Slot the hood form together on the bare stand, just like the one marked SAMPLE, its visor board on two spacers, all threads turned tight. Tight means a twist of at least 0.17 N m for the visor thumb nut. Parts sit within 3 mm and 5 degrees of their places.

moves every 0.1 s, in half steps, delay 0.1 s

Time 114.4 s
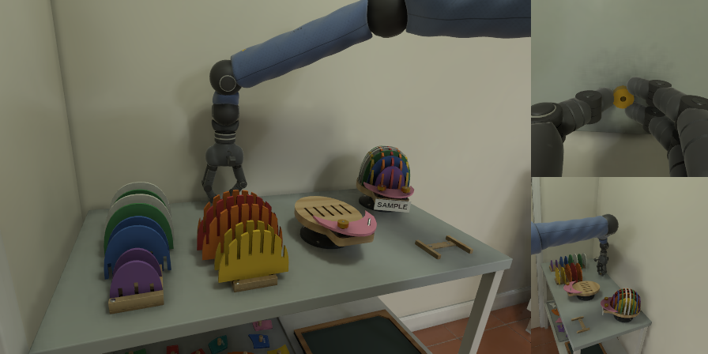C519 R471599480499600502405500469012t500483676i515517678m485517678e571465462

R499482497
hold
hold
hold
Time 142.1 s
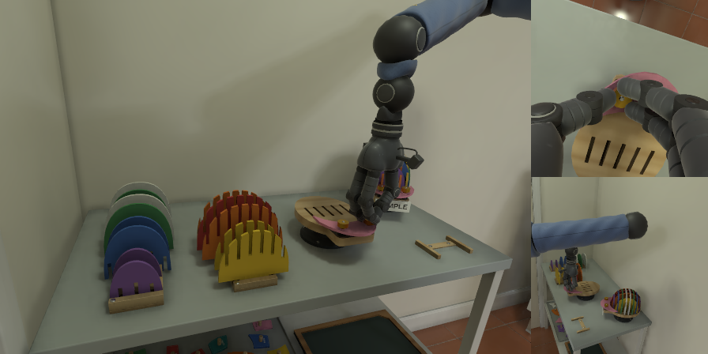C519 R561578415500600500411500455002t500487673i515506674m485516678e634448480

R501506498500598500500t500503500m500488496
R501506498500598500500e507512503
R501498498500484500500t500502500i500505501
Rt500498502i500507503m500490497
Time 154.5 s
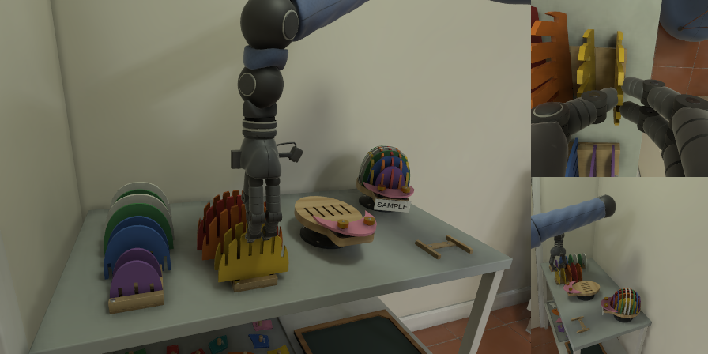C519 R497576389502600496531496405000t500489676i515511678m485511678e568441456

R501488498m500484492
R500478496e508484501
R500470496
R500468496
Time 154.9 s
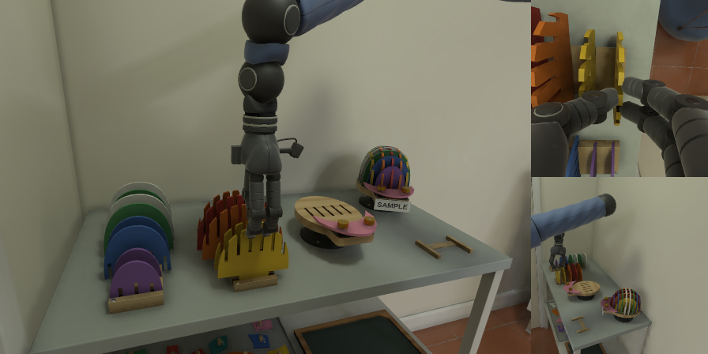C519 R497573389501600496531496405000t500489676i515511678m485511678e569440456

R501478498
hold
hold
hold
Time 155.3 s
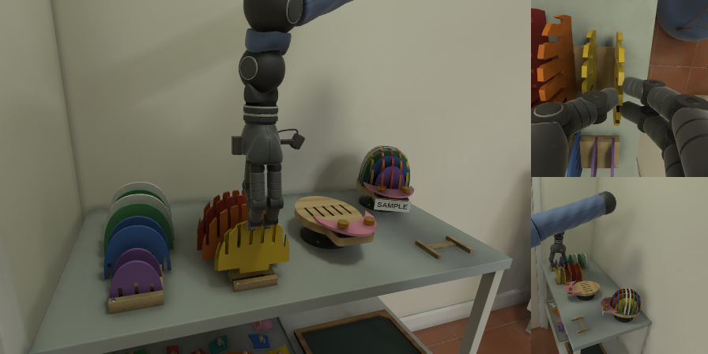C519 R497570389502600496531496405000t500489676i515511678m485511678e570437456

R501468498502502501500
R503434499502506501500
R511402505502516501500e540442502
R523386517502526501500e556432502
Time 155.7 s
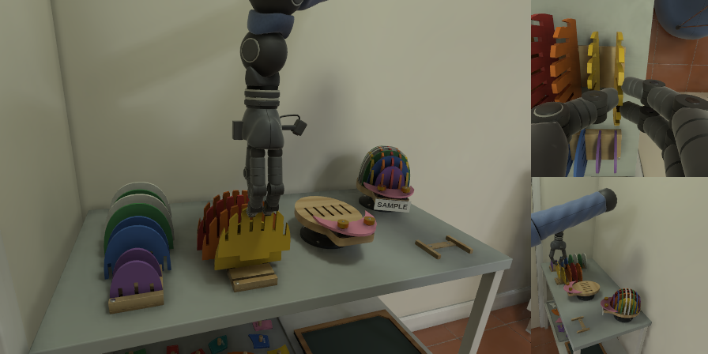C519 R498558390501600497525497403000t500489676i515511678m485511678e575429456

R541382537504538500500e579434514
R558398553504548500500e592446520
R572428570505558498500
R580456582508562497500e600480530
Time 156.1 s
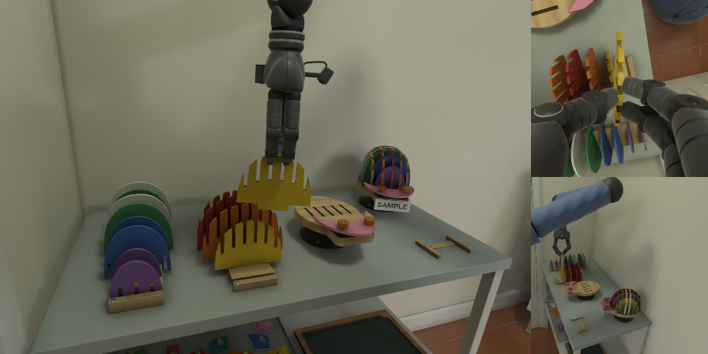C519 R507539399499600500497500400000t500489676i515511678m485511677e589418459

R585484587509564495500e594470519
R586504587507566494500e590480519
R590522589507568494500e588510529
R589536591507566494500e583536536
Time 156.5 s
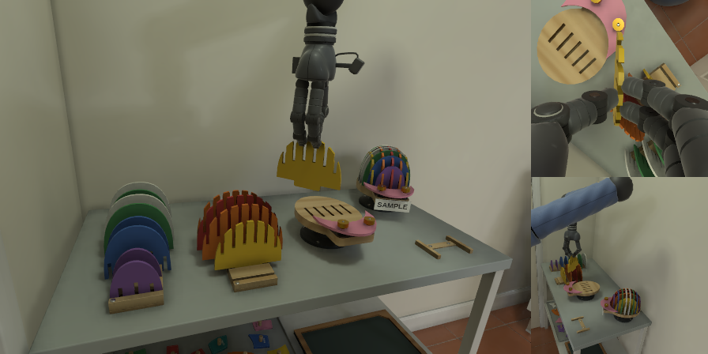C519 R525537419502600504451505413000t500489676i515511678m485511677e610413464

R586548587506566492500e574548536
R582556583506564492500e566550533
R569562571506560492500e553552529
R556558557505554493500e538548523
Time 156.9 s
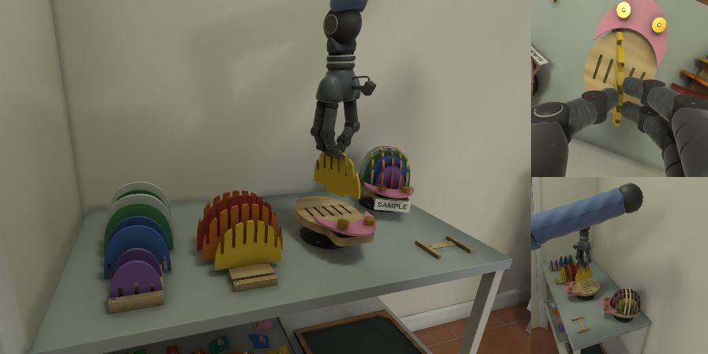C519 R544548438509599504416510446000t500489676i515511678m485511677e627422471

R534550532502538494500e519538517
R516540513502520496500
R504522502503508499500
hold
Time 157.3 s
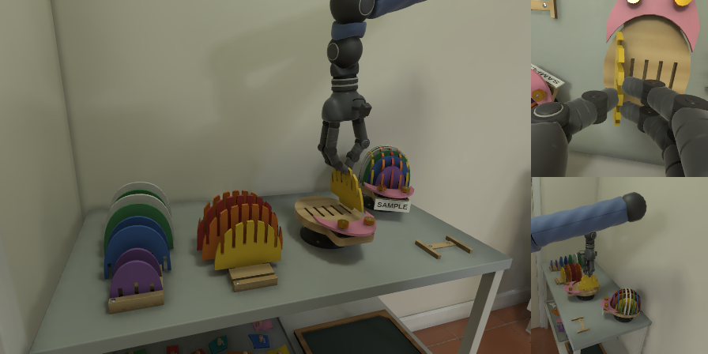C519 R550558445514599503406514468000t500489676i515511678m485511677e632430475

hold
hold
R499500497501500498500
R497502497
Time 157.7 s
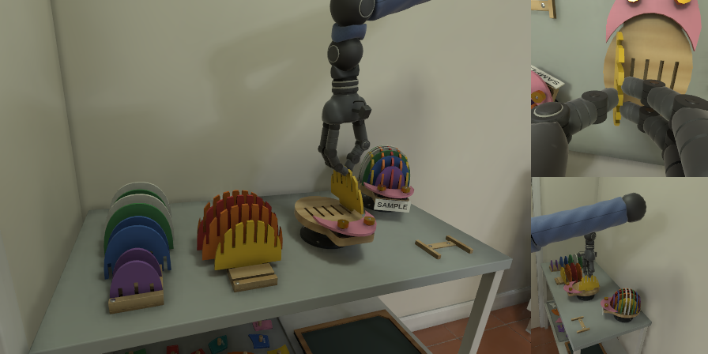C519 R550559445514599503406514469000t500489676i515511678m485511677e632430475

R495502496
R497500497
R498500495
R498500495
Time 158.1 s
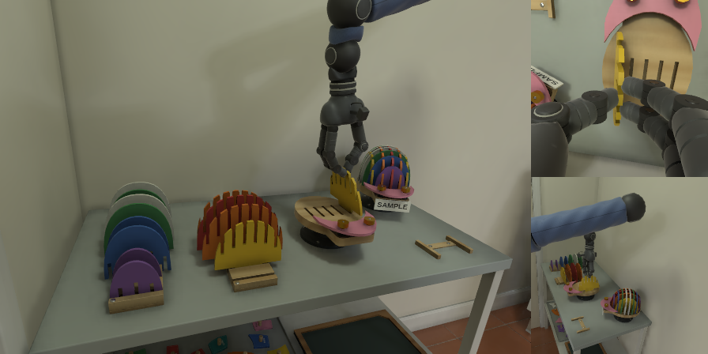C519 R549560445514599503406515469000t500489676i515511678m485511677e630431475

R497500497
R497500497
R497500497
hold
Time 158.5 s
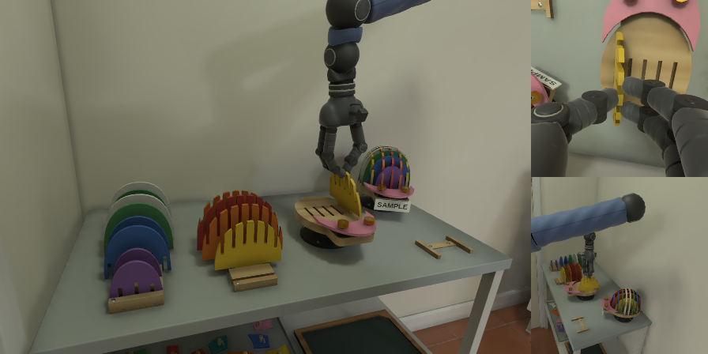C519 R549560444514599503406515469000t500489676i515511678m485511677e629431475

R500498496
R500498496
hold
hold
R511496500498500510500
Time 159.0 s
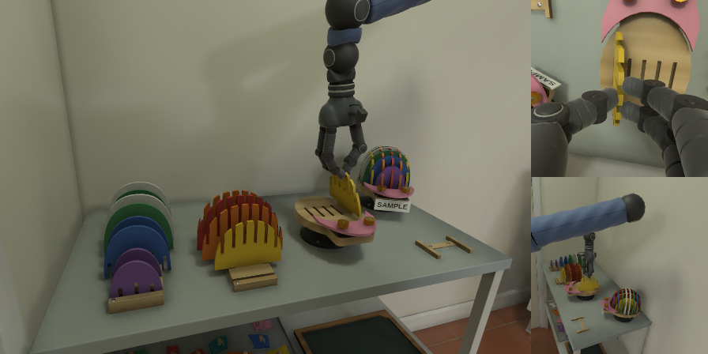C519 R549561444514599503406515469000t500489676i515511678m485511677e629431475

R520496504495500517500
R528496506493500521500
R524500504494500519500
R518504503495500517500
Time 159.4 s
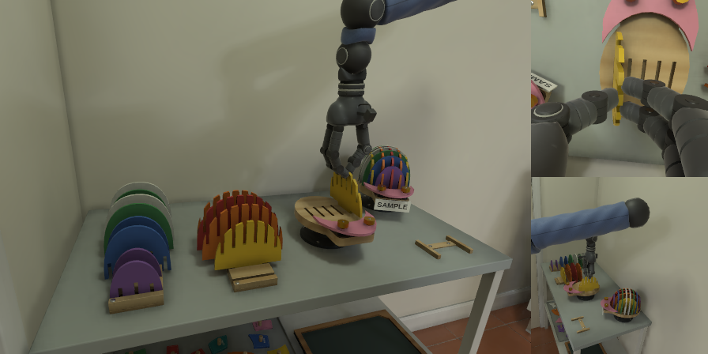C519 R552561445505600500405504468000t500489676i515511678m485511677e643435477

R513506501496500514500t500516493i500486494m500488495
R506504501t500505498i500495498m500496498
R504504500498500504500t500499500i500501500m500501500
Rt500498500i500502500m500502500
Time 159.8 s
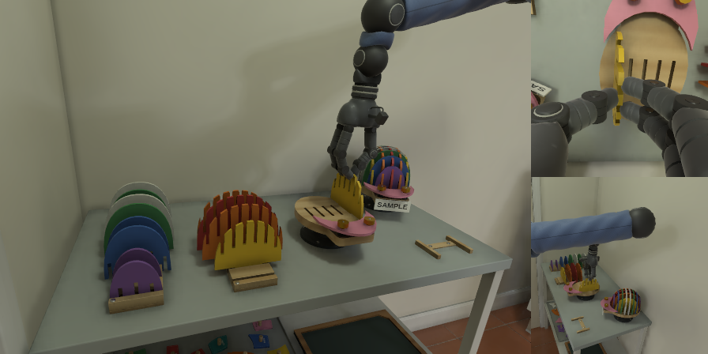C519 R555562446495600497405494469001t500488676i515511678m485512678e656440478

R502498496t500497500i500503500m500503500
Rt500497500i500503500m500503500
hold
Rt500498500
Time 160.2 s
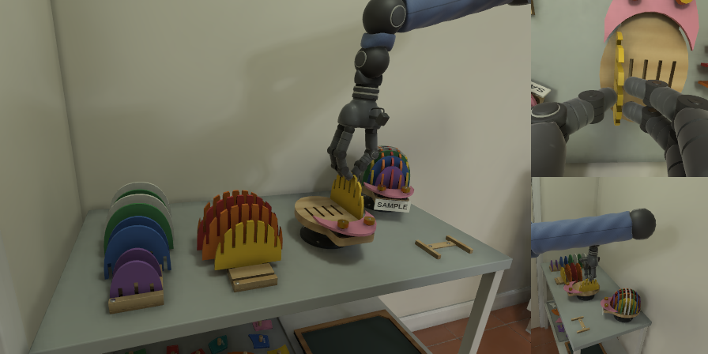C519 R555563446494600497405493469007t500485676i515515678m485515678e657441478

Rt500498500i500501500
R499492497
R499472497500498500500i500501500e507486494
R496450494500492500500t500498500i500501500m500501500e504476491
R477444482501476498500i500501500e481470494
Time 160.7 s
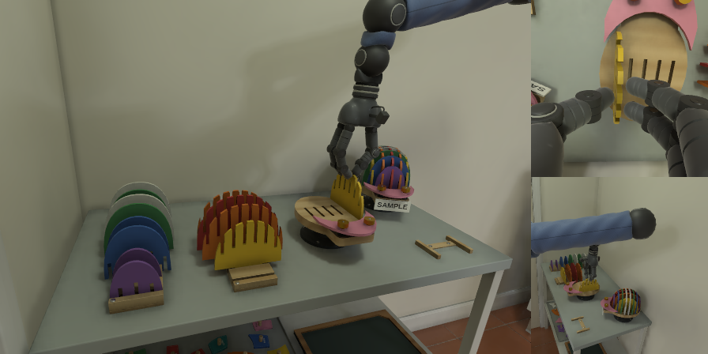C519 R555561447494600497405493468011t500482676i515516678m485516678e658439478

R451454468503458499500t500499500i500501500e446464494
R418470452503442499500m500501500e403462493
R398482439501430498500e374466489
R385494433501428498500e358472485
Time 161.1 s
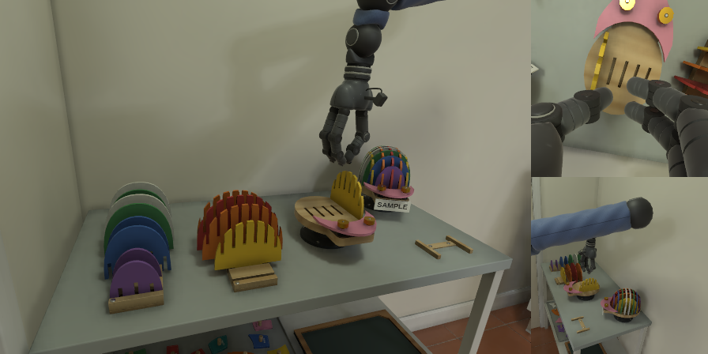C519 R545551440495600496418494443014t500481676i515517678m485517678e646431476

R386502431500430500500e362478477
R388508432501430503500e364488472
R389514430501430503500e365494466
R386520431501430503500e363502458
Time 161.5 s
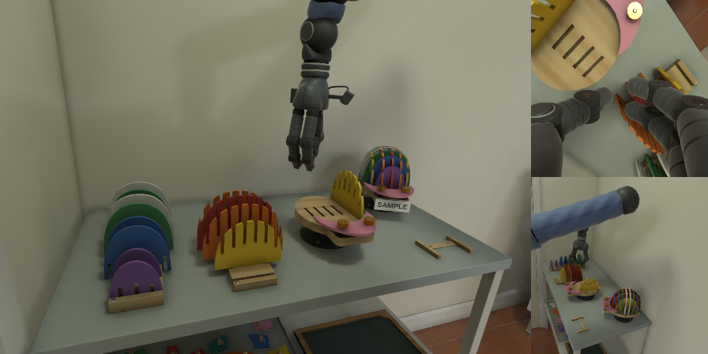C519 R520552426499600495459495409014t500481676i515517678m485518678e614425470

R390526433501432503500e369508455
R403530441501434503500e386510455
R420532453501440503500e406512460
R454534471501460503500
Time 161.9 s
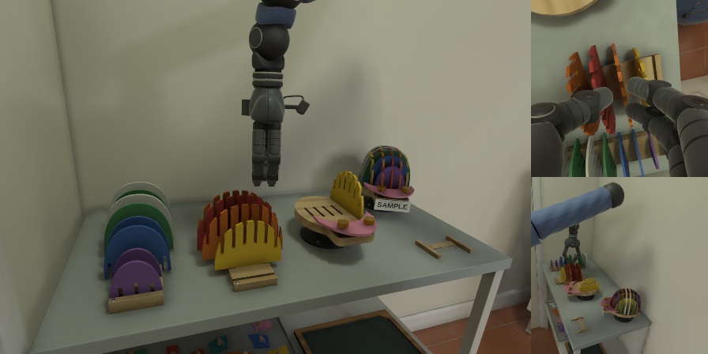C519 R497558412502600496510496401014t500481676i515517678m485518678e585425460

R480532487501476503500
R495518496499490502500
R501504498499496502500
R501498498
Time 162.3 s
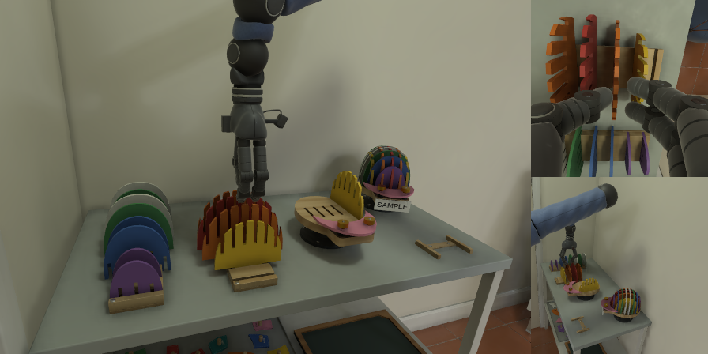C519 R490564408502600496531495405014t500481676i515517678m485518678e576427456

hold
R499500497
R500508500
R499516502500502500500
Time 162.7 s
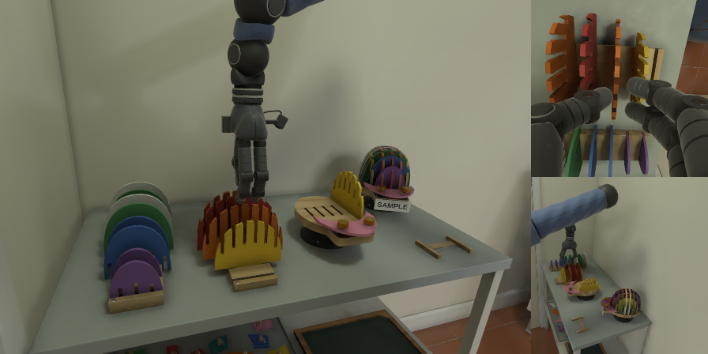C519 R490565408501600496532496405014t500481676i515517678m485518678e576428456

R499524502
R500526500
R501520498
R499512497
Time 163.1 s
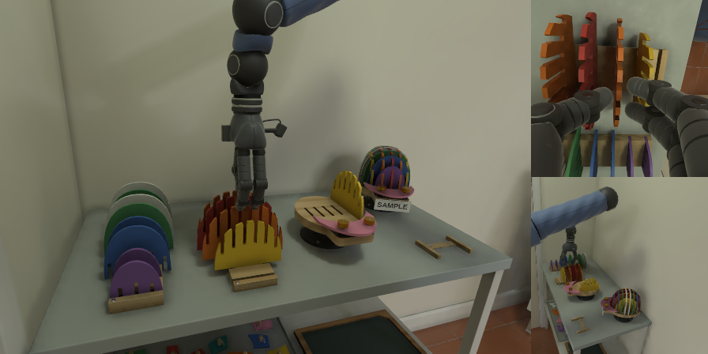C519 R490570409502600496531495405014t500481676i515517678m485518678e574432457

R499504497
hold
Rt500504500i500496500m500496500
Rt500505500i500495500m500495500
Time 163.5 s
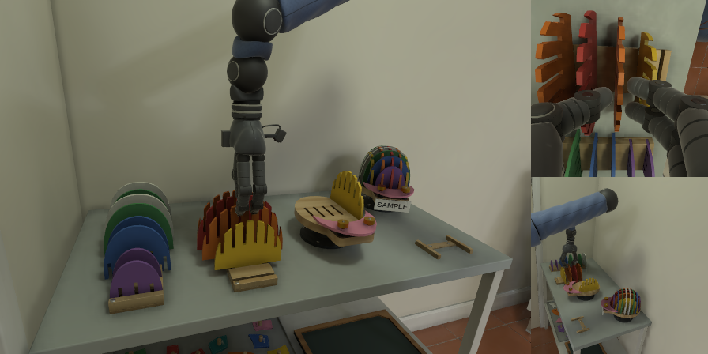C519 R490572409501600496531496405014t500481676i515517678m485518678e574433457

Ri500495500m500495500
Rt500505500i500495500m500495500
R502498496t500505500i500495500m500495500
Rt500499500i500498500m500499500
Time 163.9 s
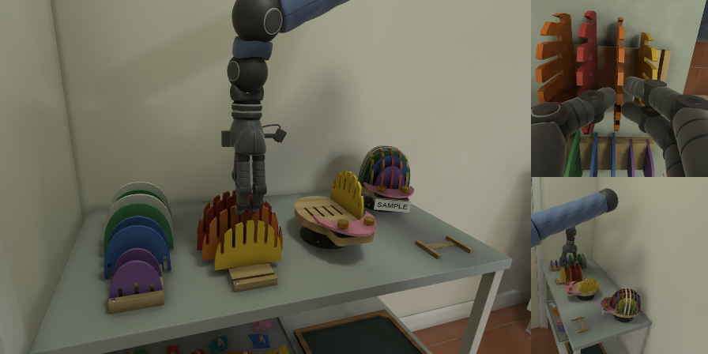C519 R490572409501600496531496405004t500486677i515513678m485513678e574433457

Rt500508496i500494497m500494497
Rt500516492i500487494m500488494
R499496497t500523488i500483492m500483492
R499488497e501492498
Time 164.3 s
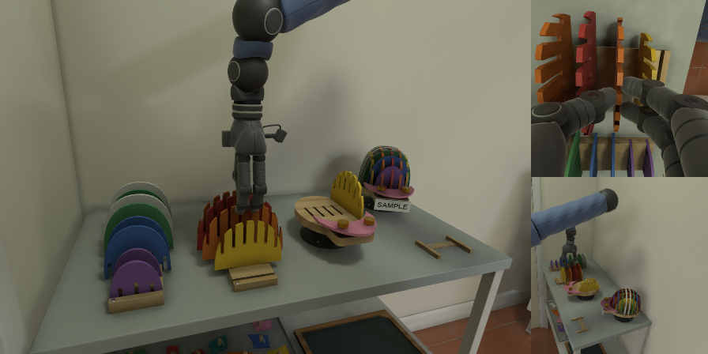C519 R490572409501600496531496405001t500487676i515511678m485511678e574433457

R499478497i500483492
R502470496
R502468496
R501478498
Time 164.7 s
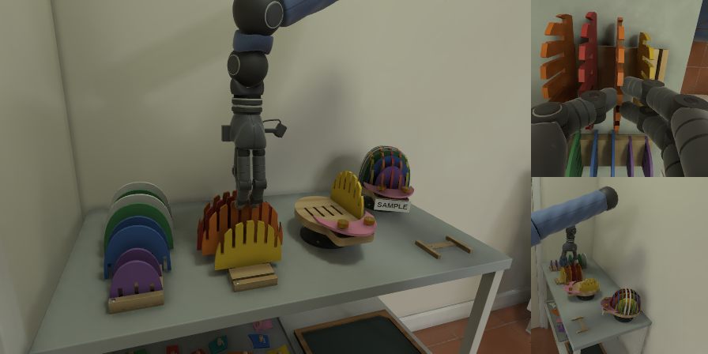C519 R490567409501600496531496405000t500488676i515510678m485511678e576429457

R499490497
hold
hold
R502468496
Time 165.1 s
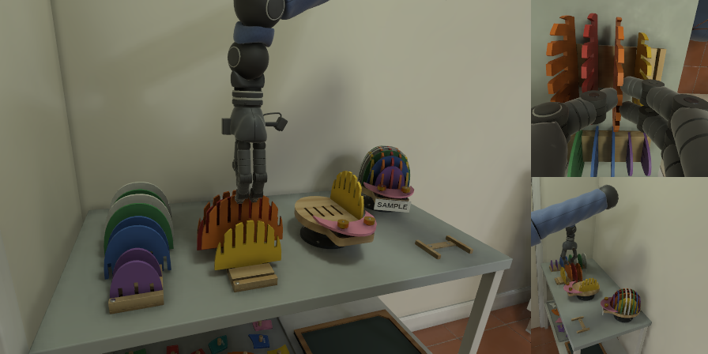C519 R490566409501600496531496405000t500488676i515510678m485511678e576429456

R503434497500502500500e519464495
R506400501502510501500e534444493
R515382504502520501500e544438493
R533380514504534500500e563440501
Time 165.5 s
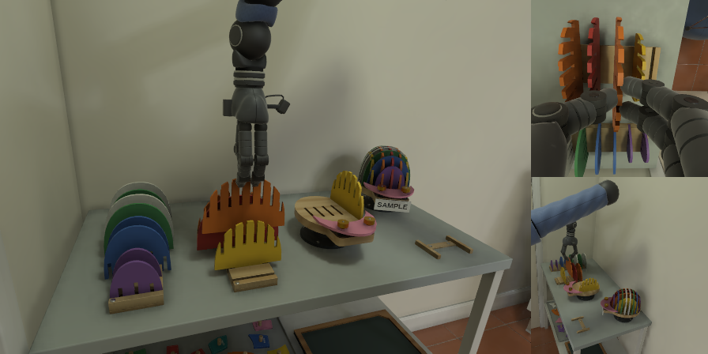C519 R491554410501600496528496404000t500488676i515510678m485511678e580421455

R551390528506548501500e577448509
R568420538507558499500e582468518
R581450546506564496500e581484524
R583482549506566496500e573502527
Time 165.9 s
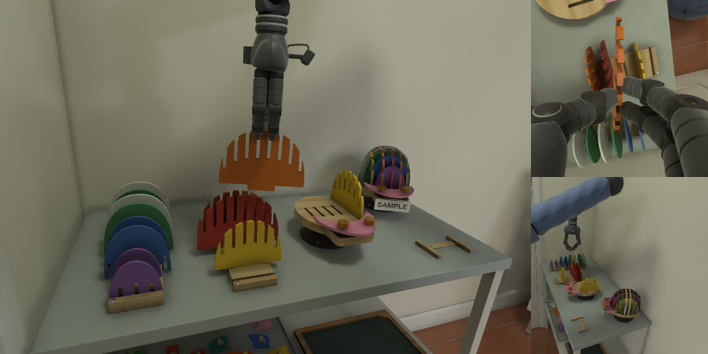C519 R501531416499600500495500400000t500488676i515510678m485511678e597409457

R586502552508568497500e571510528
R589522551507566494500e562516527
R587534551508564492500e553500514
R583546549508566492500e547502512
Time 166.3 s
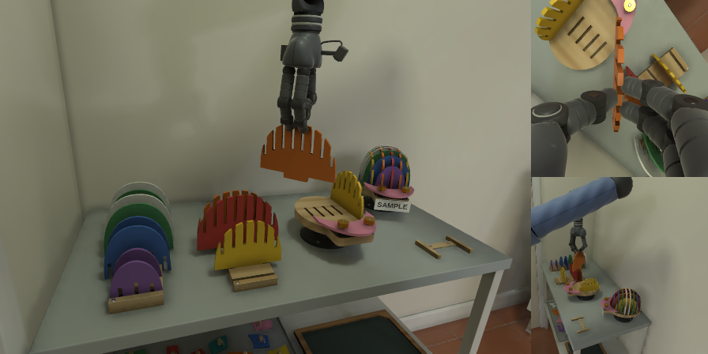C519 R519531428502600505448505414000t500488676i515510678m485511678e613410463

R581554546505566493500e545526522
R575564543505562493500
R566570539505558493500
R542564525503542493500
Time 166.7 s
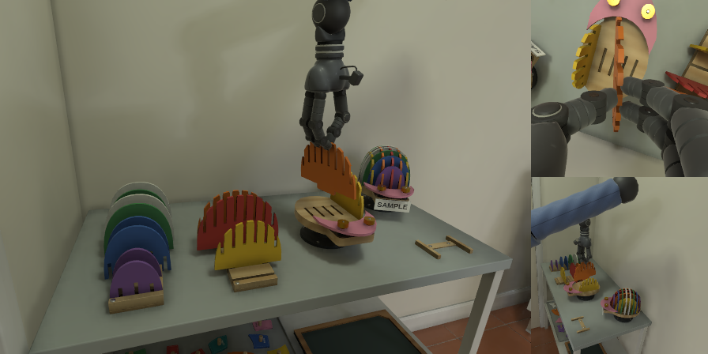C519 R537543438509599506415511449000t500488676i515510678m485511678e623415467

R518550508502526494500
R505526498
hold
hold
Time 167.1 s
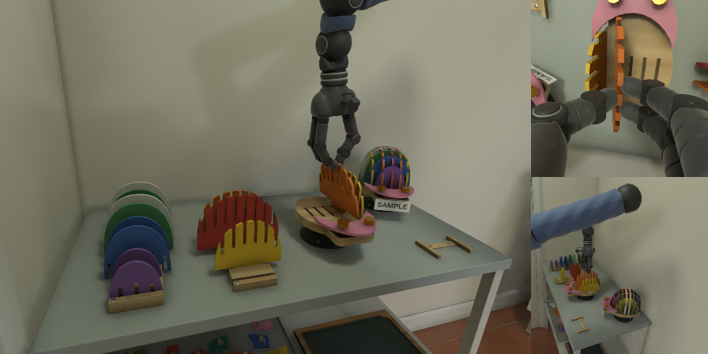C519 R543555442514599505406515469000t500488676i515510678m485511678e623422471

hold
R498500499e502500501
R497500501500502500500e502500501
R496500498
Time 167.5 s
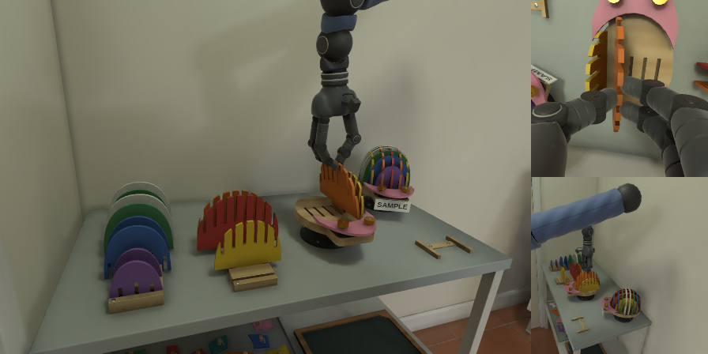C519 R543555442514599505406514469000t500488676i515510678m485511678e623422471

R495498496
R496500494
hold
R497500497
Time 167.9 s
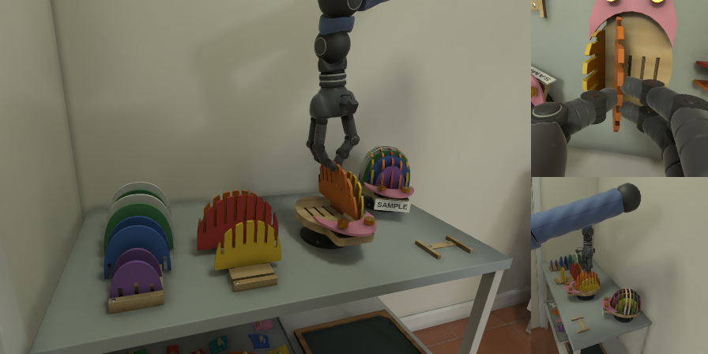C519 R542555442514599505406515470000t500488676i515510678m485511678e622422471

R495500496
hold
hold
R500500496
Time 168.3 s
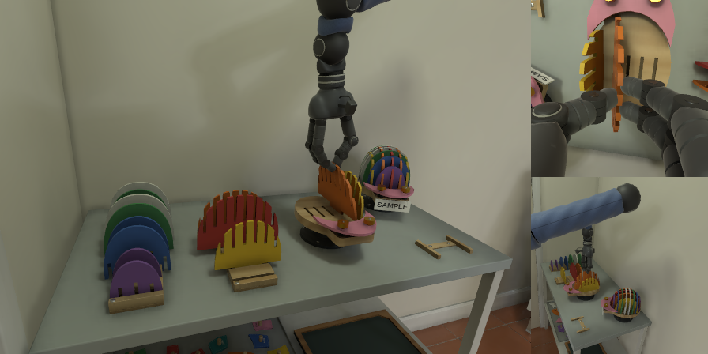C519 R542556442514599505406515470000t500488676i515510678m485511678e621423471

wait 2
R501498498
hold
R501494498
R502488496
R505488498
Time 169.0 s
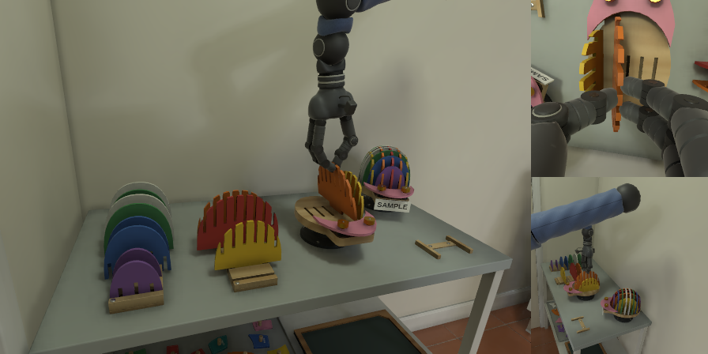C519 R542556442514599505406515470000t500488676i515510678m485511678e622422471

R509492499
hold
hold
Rt500520490m500483492
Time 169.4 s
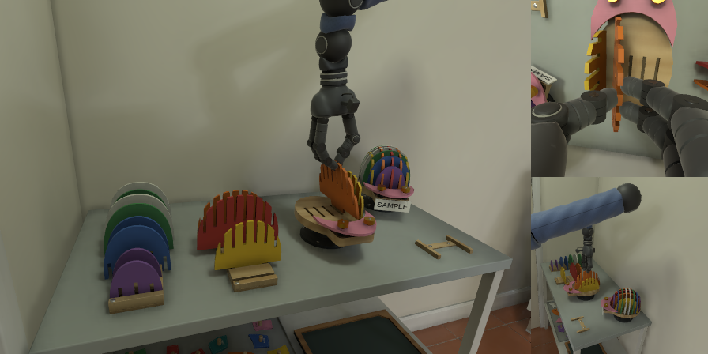C519 R543555442514599505406514470000t500488676i515510678m485511678e623422471

hold
hold
R502498496499500502500
R501500498
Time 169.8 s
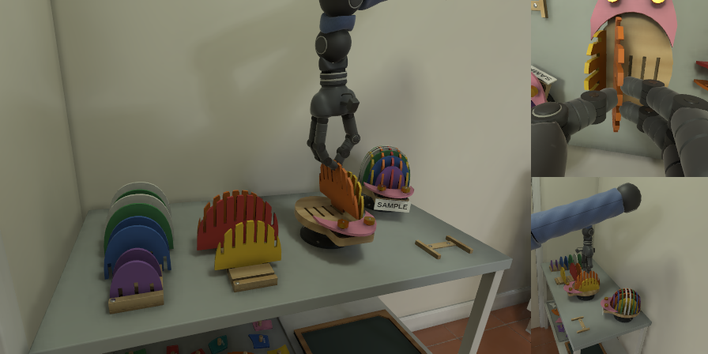C519 R543555442514599505406514470000t500488676i515510678m485511678e623422471

R499500497
R497500497
R496500494
R496500494
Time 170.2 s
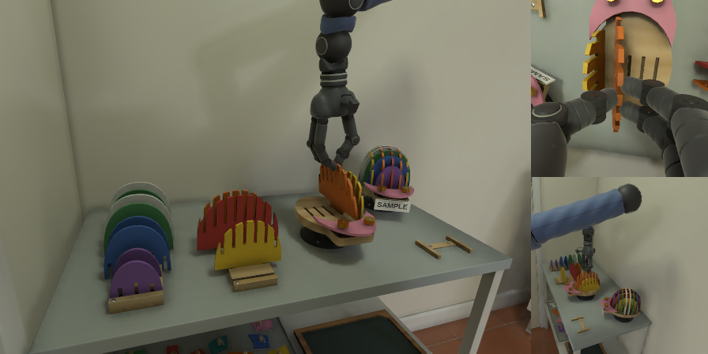C519 R542555443513599504406514470000t500488676i515510678m485511678e624423471

R497500497
R497500497
hold
R498498495
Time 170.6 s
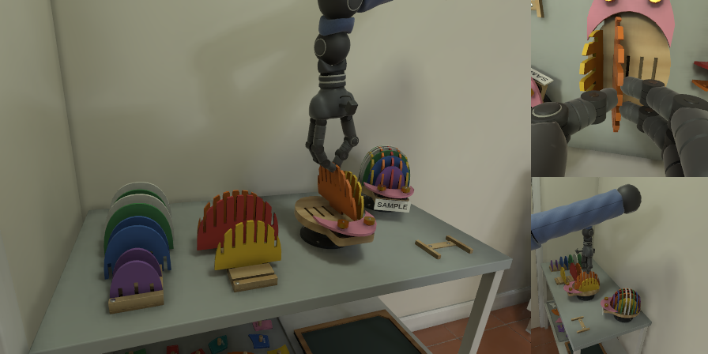C519 R542556442513599504406514470000t500488676i515510678m485511678e623423471

hold
R499498497
hold
hold
R511496500496498509500
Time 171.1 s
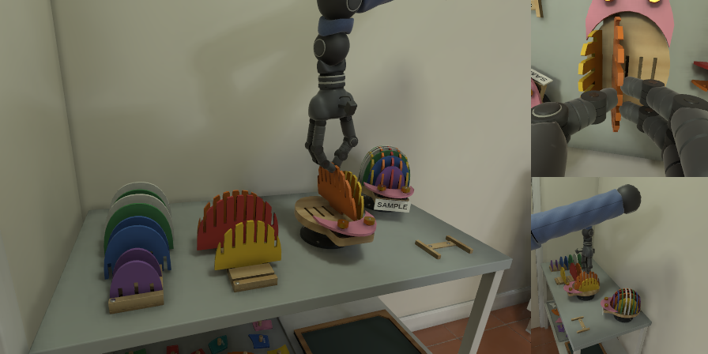C519 R541556442513599504406514470000t500488676i515510678m485511678e622423471

R523496503495498517500
R532496507493500521500e605526519
R528500506493500521500
R523504503495500517500
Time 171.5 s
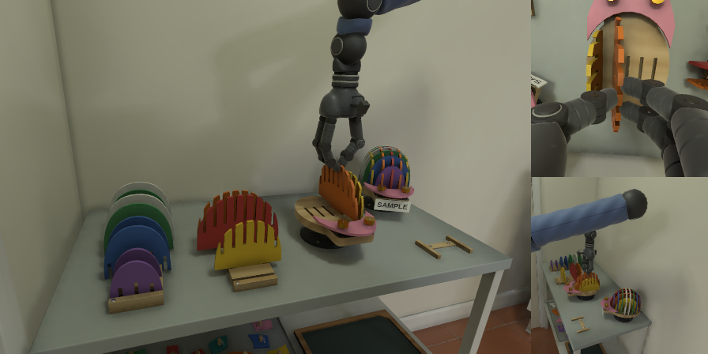C519 R546556444501600500405501469000t500488676i515510678m485511678e637426474

R516506503496500514500t500515493i500487494m500487494
R508504501t500505498i500495498m500495498
R504502500498500504500t500499500i500501500m500501500
Rt500498500i500502500m500502500
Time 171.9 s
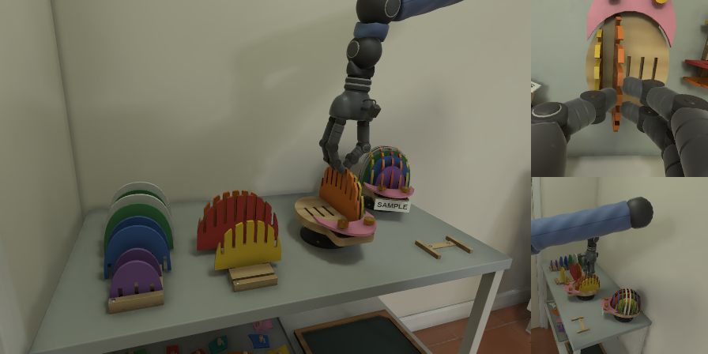C519 R548558444493600498405493469001t500487676i515511678m485511678e650432476

Rt500497500i500503500m500503500
Ri500503500m500503500
hold
Rt500499500i500503500m500502500
Rt500499500
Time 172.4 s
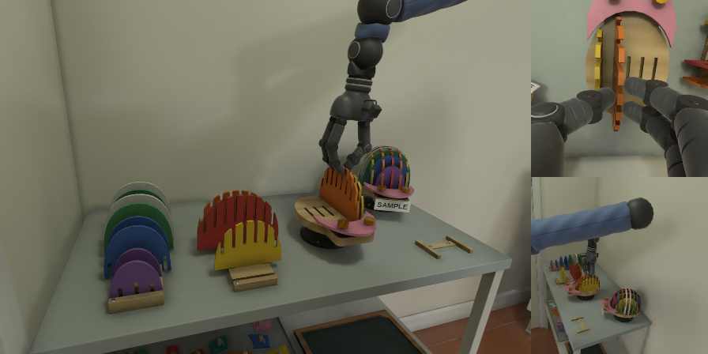C519 R549558445493600497405492469009t500484676i515515678m485515678e652432476

R500494496t500498500m500501500
R500472496500498500500m500501500
R497452492500492500500t500498500i500501500m500502500
R481446479501476498500e483466488
R459454463501458498500e449460487
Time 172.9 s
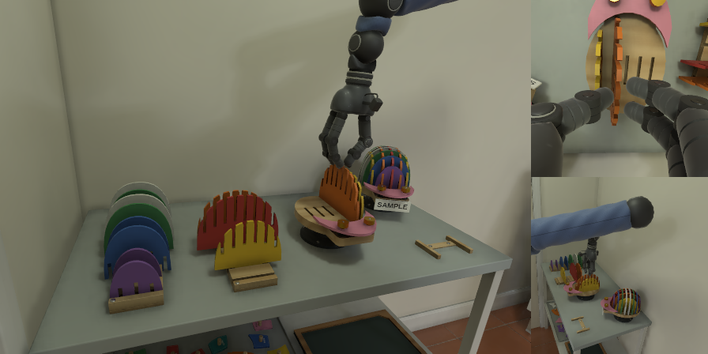C519 R548553444492600497406492466012t500482676i515517678m485516678e653430476

R429466443501442498500e410460485
R410482426501432498500e383464482
R401498416503426499500
R400506413503426499500
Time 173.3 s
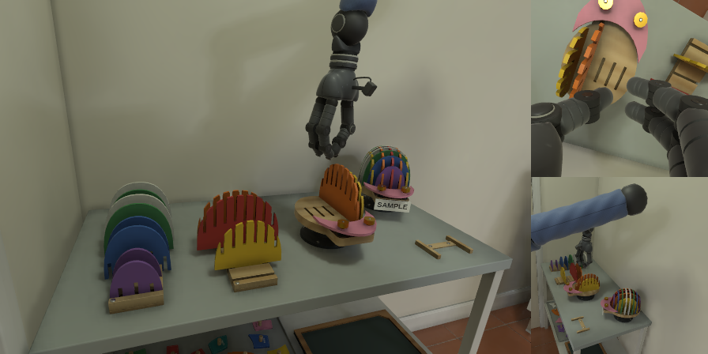C519 R535546433495600495427493432014t500481676i515517678m485518678e634421472

R401516416500428500500e362488467
R403524417500430500500
R405532418501430503500
R407544418501430503500e371518455
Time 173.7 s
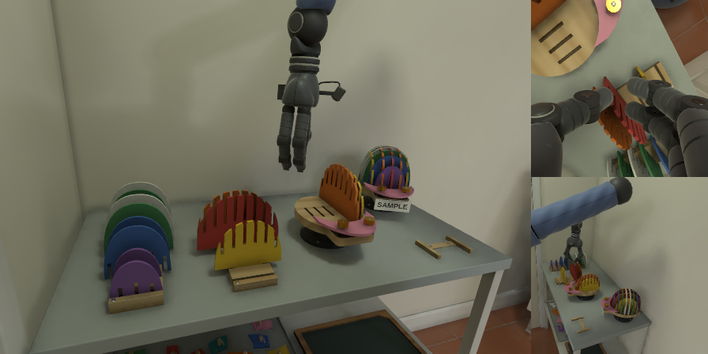C519 R514550415500600495473495404014t500481676i515517678m485518678e603417463

R417556429501434503500e379522452
R433566443501442503500e397532460
R460562466501460503500e434536480
R485552485501478503500e467534497
